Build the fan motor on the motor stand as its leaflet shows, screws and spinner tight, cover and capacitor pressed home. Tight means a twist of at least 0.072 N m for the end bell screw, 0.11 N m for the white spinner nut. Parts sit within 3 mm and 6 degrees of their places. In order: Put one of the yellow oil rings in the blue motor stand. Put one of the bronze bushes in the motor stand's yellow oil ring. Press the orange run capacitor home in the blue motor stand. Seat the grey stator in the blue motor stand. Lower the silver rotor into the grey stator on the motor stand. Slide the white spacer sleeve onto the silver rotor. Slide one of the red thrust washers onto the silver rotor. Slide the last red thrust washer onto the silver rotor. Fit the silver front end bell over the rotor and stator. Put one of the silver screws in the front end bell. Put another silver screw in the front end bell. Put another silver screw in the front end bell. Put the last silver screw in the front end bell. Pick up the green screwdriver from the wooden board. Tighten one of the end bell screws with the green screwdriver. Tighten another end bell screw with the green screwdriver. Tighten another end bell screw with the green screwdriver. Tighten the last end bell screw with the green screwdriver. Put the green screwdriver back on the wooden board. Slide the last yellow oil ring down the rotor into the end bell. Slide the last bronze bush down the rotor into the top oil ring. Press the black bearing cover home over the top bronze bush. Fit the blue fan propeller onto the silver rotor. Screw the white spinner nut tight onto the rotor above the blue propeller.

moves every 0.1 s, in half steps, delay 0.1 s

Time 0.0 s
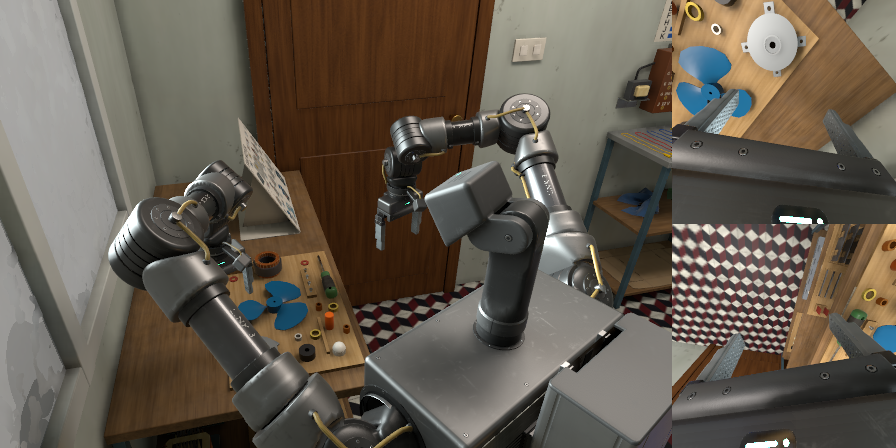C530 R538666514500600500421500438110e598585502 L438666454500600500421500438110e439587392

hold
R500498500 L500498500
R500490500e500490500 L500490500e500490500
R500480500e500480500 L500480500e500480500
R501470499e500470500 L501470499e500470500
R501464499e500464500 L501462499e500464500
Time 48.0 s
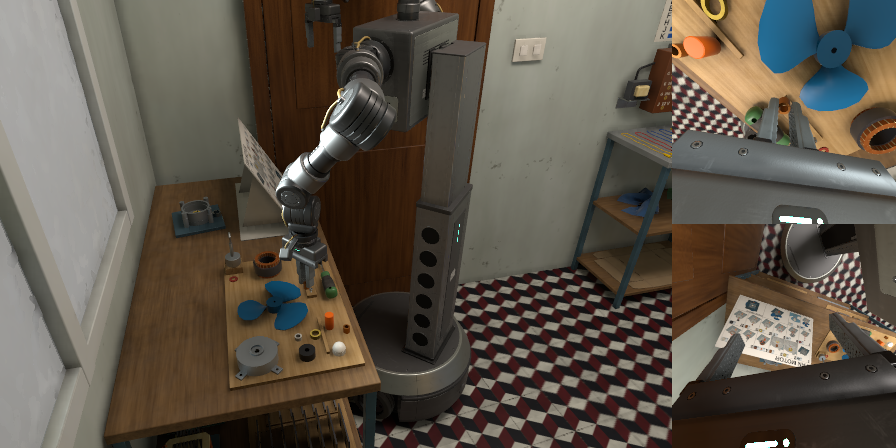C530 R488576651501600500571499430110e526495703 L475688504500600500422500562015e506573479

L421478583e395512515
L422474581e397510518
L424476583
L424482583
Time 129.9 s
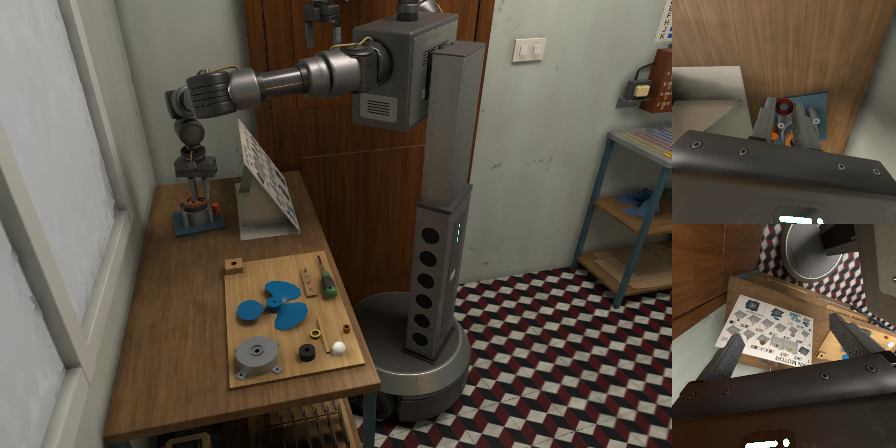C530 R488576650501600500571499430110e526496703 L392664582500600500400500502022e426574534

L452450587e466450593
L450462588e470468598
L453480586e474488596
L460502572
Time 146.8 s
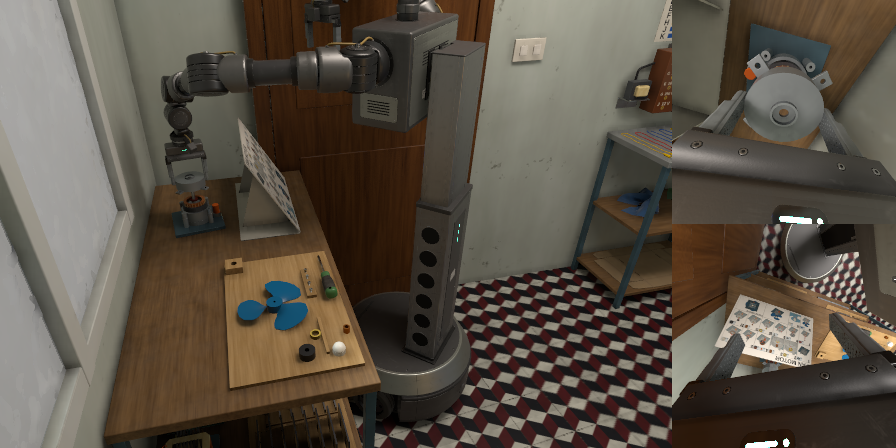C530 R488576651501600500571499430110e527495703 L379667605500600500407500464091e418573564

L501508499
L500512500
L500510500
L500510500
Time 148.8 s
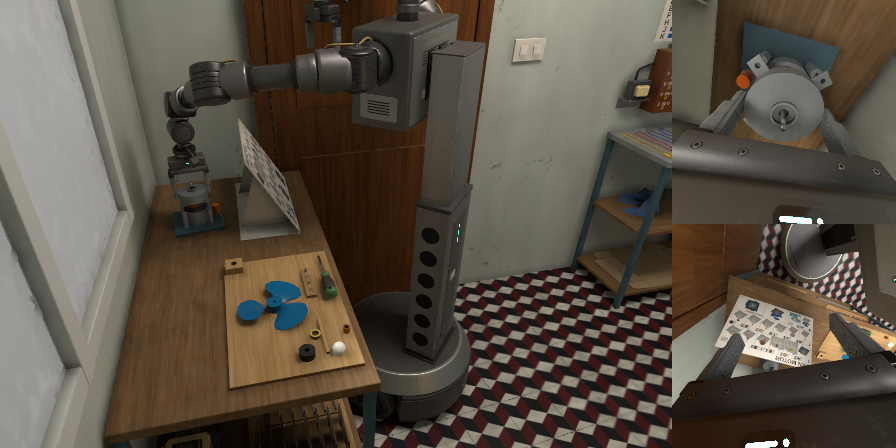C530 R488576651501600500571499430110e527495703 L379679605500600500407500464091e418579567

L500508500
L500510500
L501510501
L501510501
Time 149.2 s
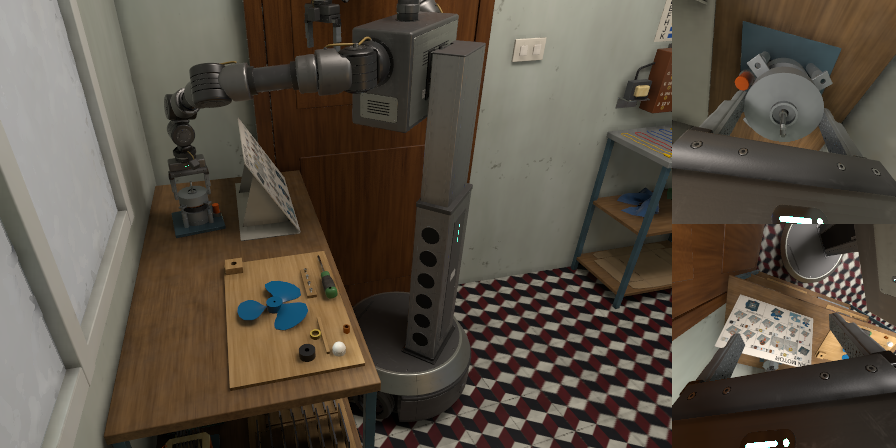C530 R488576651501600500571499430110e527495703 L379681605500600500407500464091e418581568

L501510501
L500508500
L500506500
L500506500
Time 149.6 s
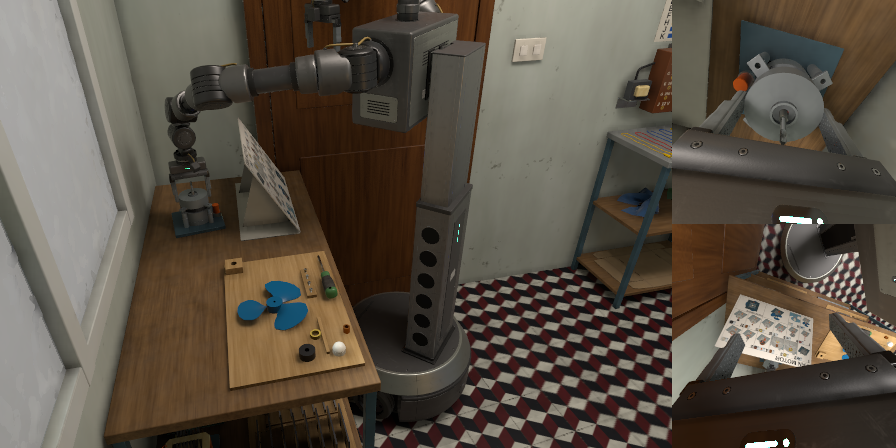C530 R488576651501600500571499430110e527495703 L379683605500600500407500464091e418582568

L500508500
L500510500
L500510500
hold
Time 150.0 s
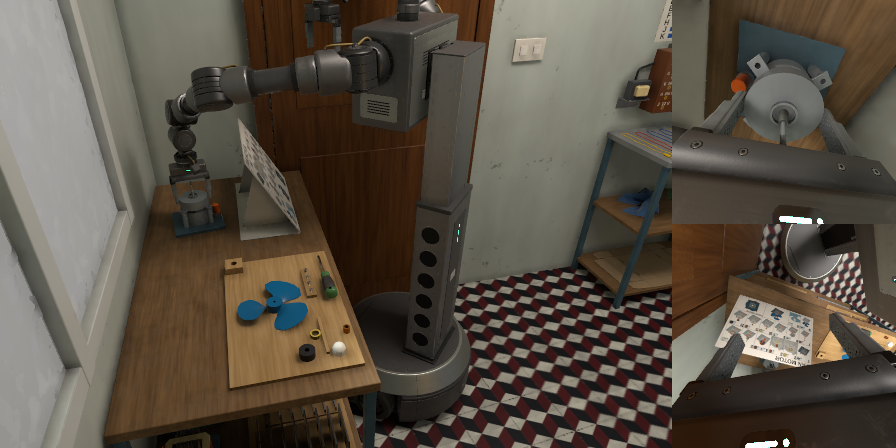C530 R488576651501600500571499430110e527495703 L379685605500600500407500464091e418583569

hold
hold
L500500500500500500510
L500500500500500500507
hold
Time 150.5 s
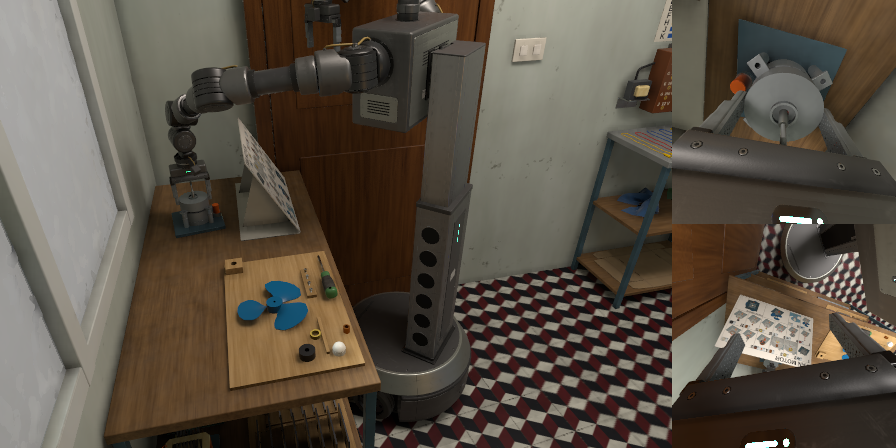C530 R488576651501600500571499430110e527495703 L379685605500600500407500464098e418584569

hold
hold
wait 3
L503478500
L503452500
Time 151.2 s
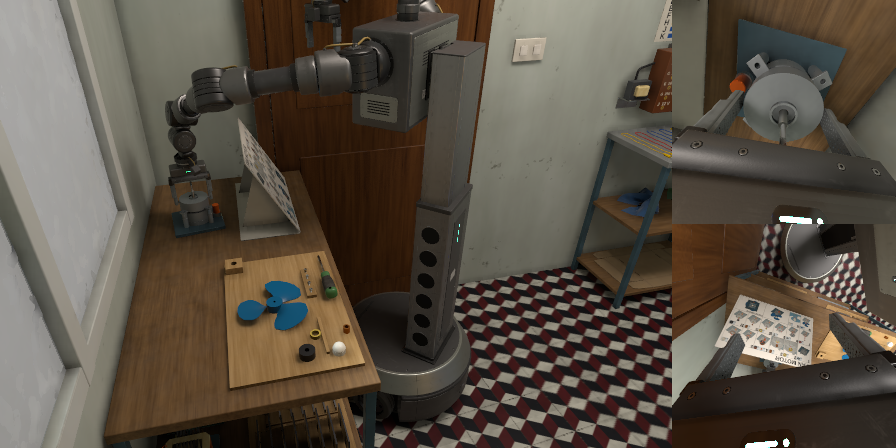C530 R488576651501600500571499430110e527496703 L379685605500600500407500464098e418583568

L501418499
L505402493499500499460
L515410475499498499460e502440455
L531438453500496500460e512454433
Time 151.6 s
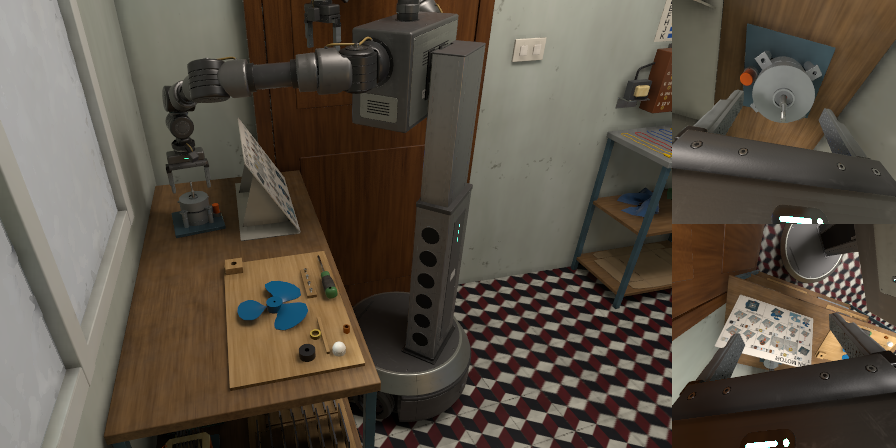C530 R488576651501600500571499430110e527496703 L380667603500600500407500463080e418572562

L544484430500494500460
L552524418500494500460
L557552414500494497473
L559558419500494497500
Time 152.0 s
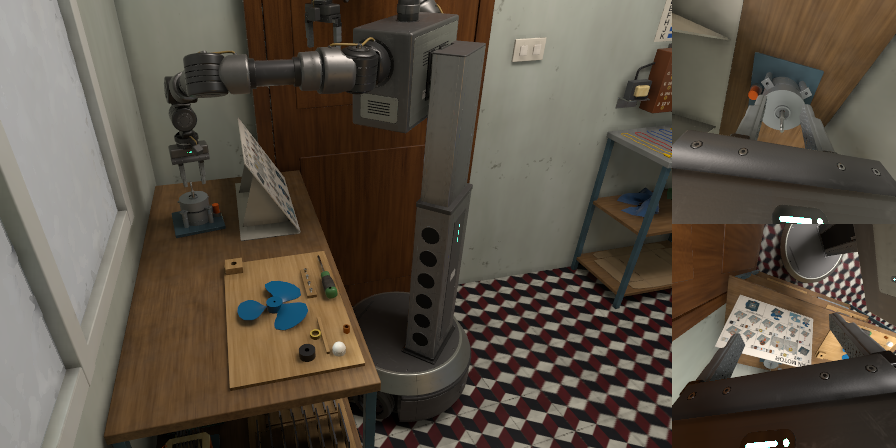C530 R488576651501600500571499430110e527496703 L389667590499600500408499460030e422572544

L560560426500494500500
L563560427500494500500e532522431
L566558427500494500500
L569554427500494500500
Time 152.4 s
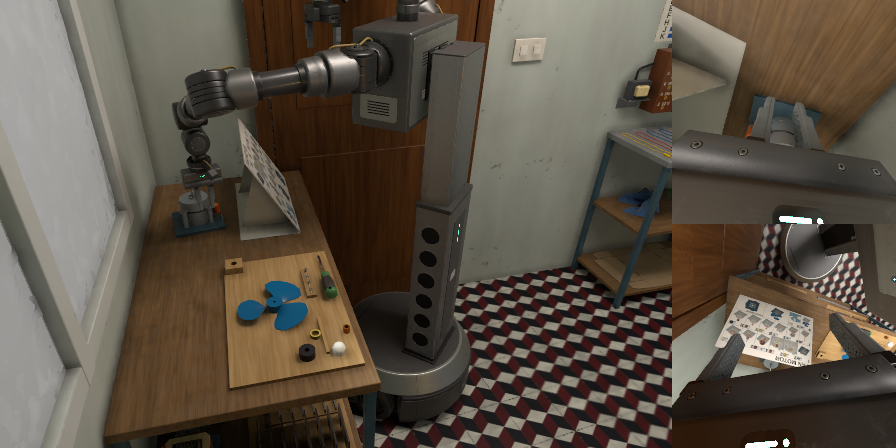C530 R488575651501600500571499430110e526495703 L401679574500600500410500456024e428577529

L574548427500494500500
L579536426500492500500
L586524428500492500500
L590512429500492500500
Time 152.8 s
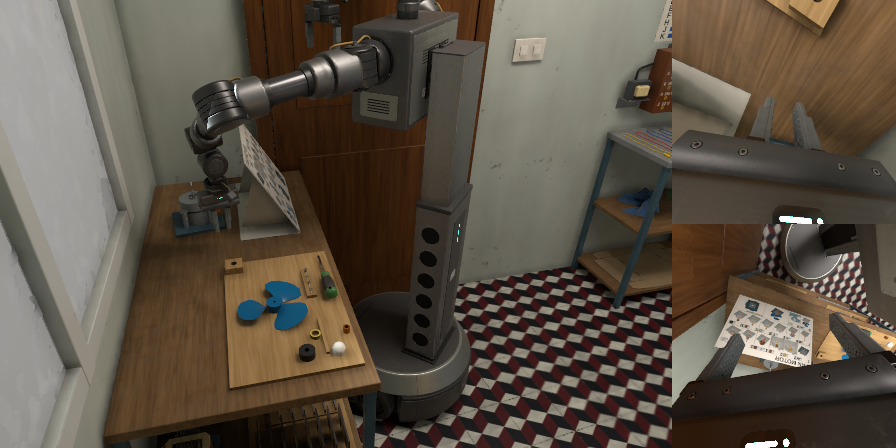C530 R488576651501600500571499430110e526495703 L418689558500600500413500451024e438580515

L592504432501492499500
L595500435501492499500
L598500438500494500500
L599500442500494500500
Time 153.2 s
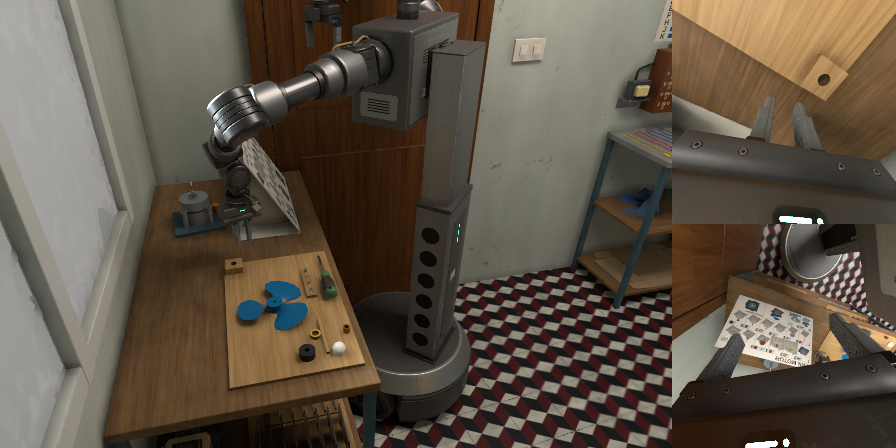C530 R488576651501600500571499430110e526495704 L437689544500600500415500447024e452579501

L603500447500492500500e576488444
L604500451500492500500e578486448
L607500454500492500500e570480455
L604500457501494499500e560470467
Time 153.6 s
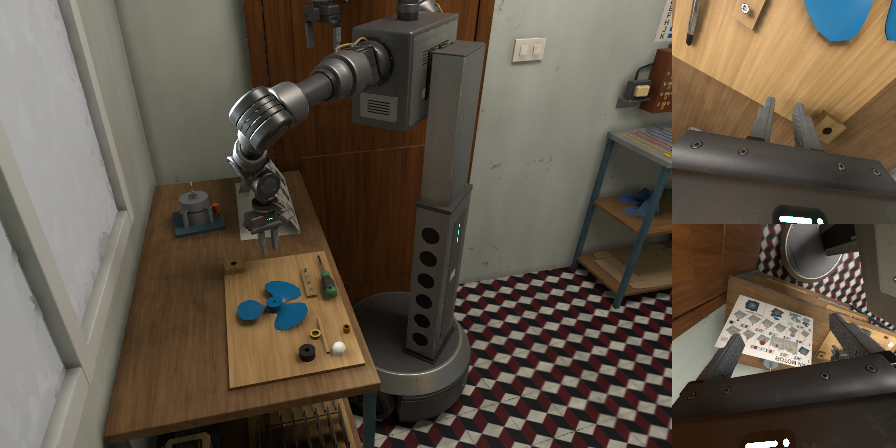C530 R488576651501600500571499430110e527495703 L458689534499600500418499442024e467576490

L595510462500494497500e536474481
L579518471500494500500e515484492
L555526483e491500505
L532526490e481508509
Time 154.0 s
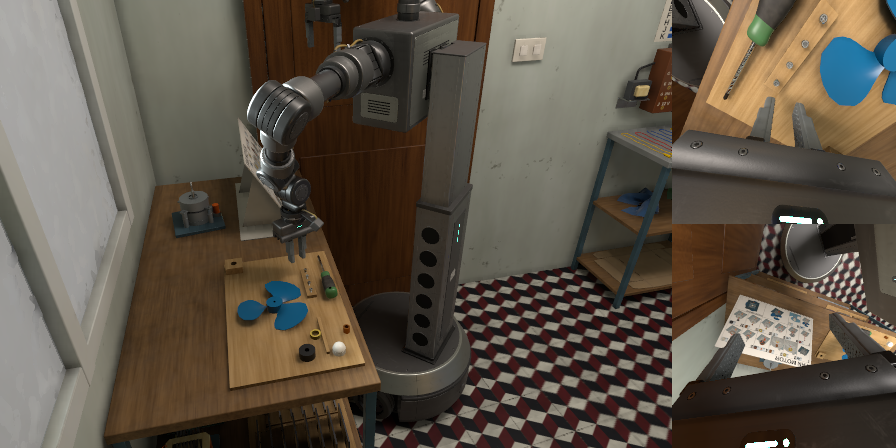C530 R488576651501600500571499430110e526495703 L474693528500600500421499439024e471572488

L511516498
L503506500
hold
hold
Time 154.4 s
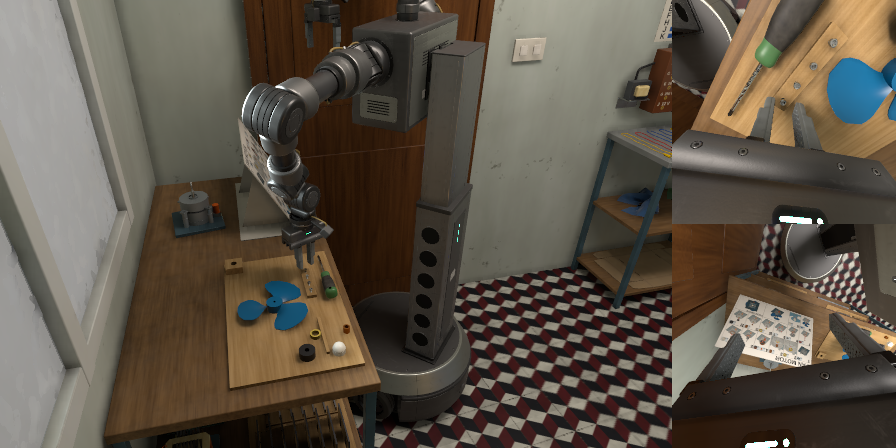C530 R488576651501600500571499430110e527495703 L476695527500600500421500439024e469574489

hold
L501510499
L503522500
L503524500
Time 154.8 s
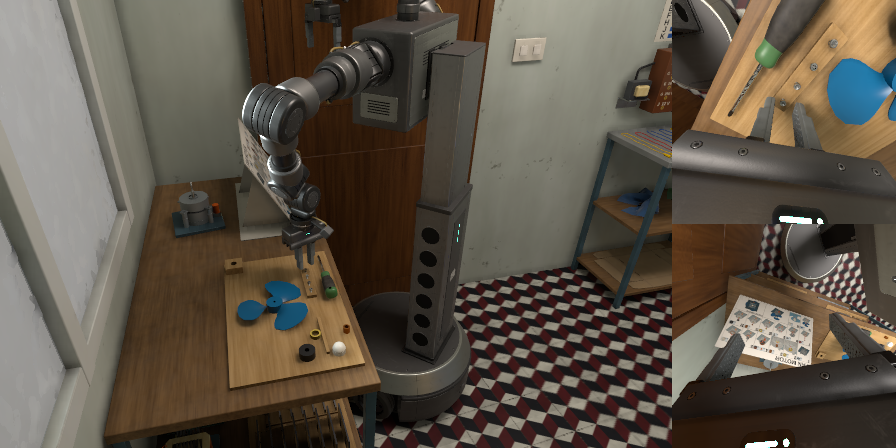C530 R488576651501600500571499430110e527495703 L476696527500600500421500439024e467575490

L501518501
L500510500
hold
hold
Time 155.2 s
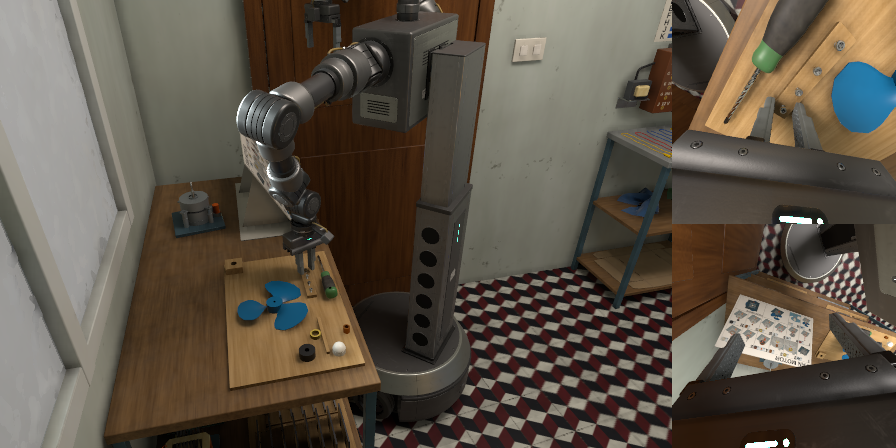C530 R488576651501600500571499430110e527495703 L476700527500600500421500439024e465577491

hold
hold
L500498500500500500476
hold
hold
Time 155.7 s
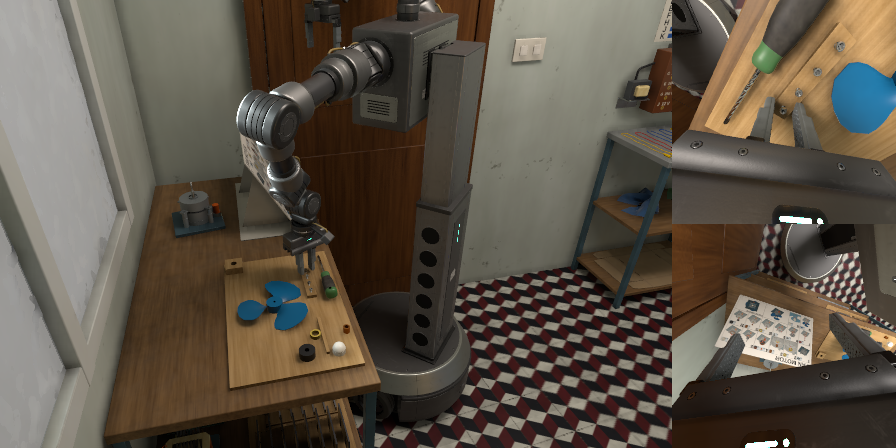C530 R488576651501600500571499430110e527495703 L476699527500600500421500439016e466577491

hold
hold
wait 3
L500496500
L500490500
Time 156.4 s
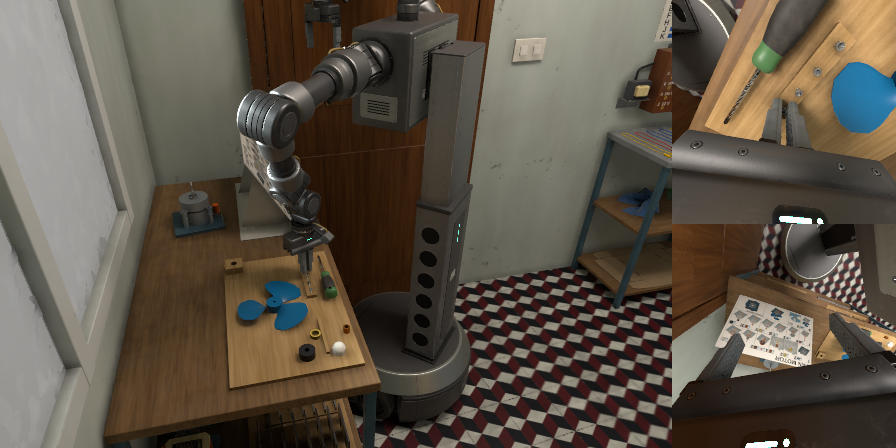C530 R488576651501600500571499430110e527495703 L476699527500600500421500439007e466577491

L501486501
L499484501
L488474505500498500500
L471464510500496500500
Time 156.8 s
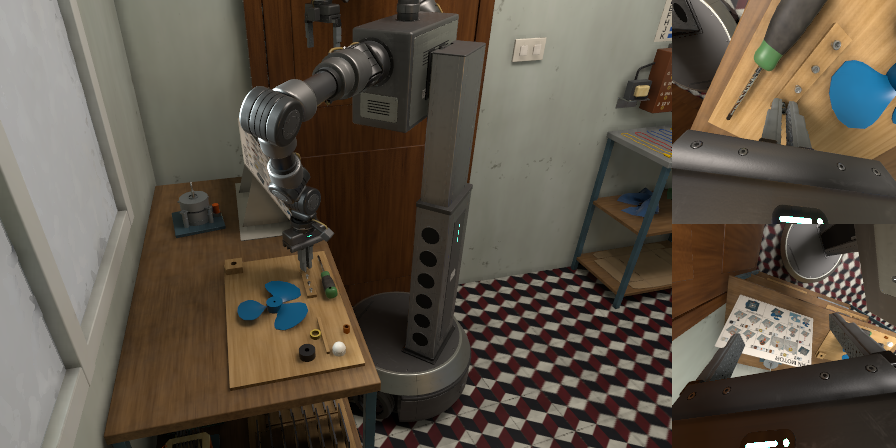C530 R488576651501600500571499430110e527495703 L475696528500600500421500439008e468574489

L441466521500492500500
L414476530499488499500
L398488539499486499500
L393496546500486500500
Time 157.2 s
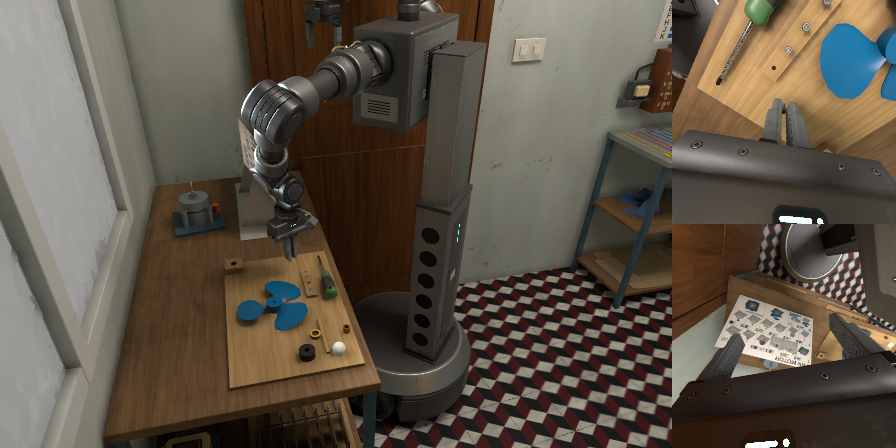C530 R488576651501600500571499430110e527495703 L460690533500600500426500433007e466574491

L396498552500486500500
L400492556500486500500
L404478558499486501500
L409464561499486501500
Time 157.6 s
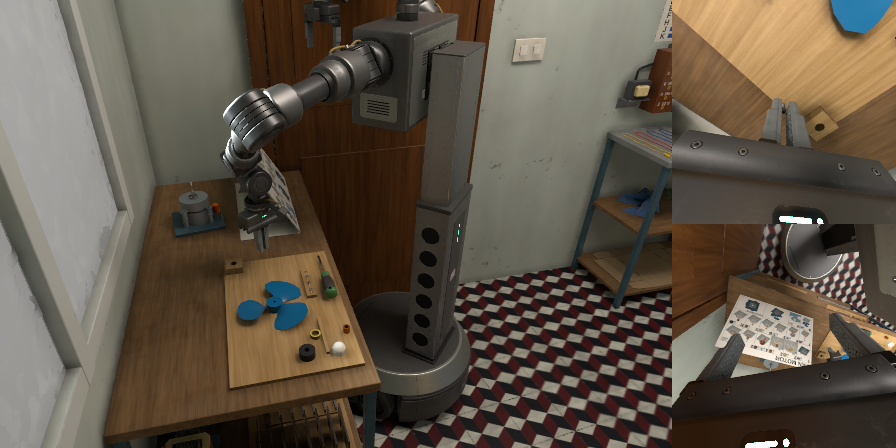C530 R488576651501600500571499430110e527495703 L437687545500600500433500425007e455580498

L415452561500486500500
L420444564500486500500
L426440564500486500500
L429440567499488501500
